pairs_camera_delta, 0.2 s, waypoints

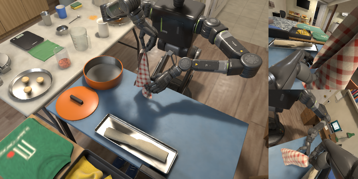R 59 -202 945, -13 79 60, 99 12 6, 0, tips 16 36 124, 21 47 125, 5 47 124, -13 47 122, -27 49 110. L 76 -35 1089, -72 17 67, 40 -70 60, 33, tips 15 -23 124, 21 -71 125, 4 -71 125, -12 -71 121, -28 -74 109. Base. Camera 1691, 0 -65 -76

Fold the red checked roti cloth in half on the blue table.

R: position x=+0 y=+0 z=-1 rotation rx=+0.2 ry=+0.5 rz=+0.2 thumb thumb_x=+3 thumb_y=+28 thumb_z=-13 index index_x=-2 index_y=-17 index_z=-8 middle middle_x=+0 middle_y=-7 middle_z=-4 ring ring_x=+0 ring_y=+0 ring_z=+0 little little_x=+0 little_y=+0 little_z=+0 | L: position x=-1 y=+0 z=+0 grip=+1 thumb thumb_x=+0 thumb_y=+0 thumb_z=+0 index index_x=+0 index_y=+0 index_z=+0 middle middle_x=+0 middle_y=+0 middle_z=+0 little little_x=+0 little_y=-1 little_z=+0 | base forward=+0 left=-1 turn_left=+0.0
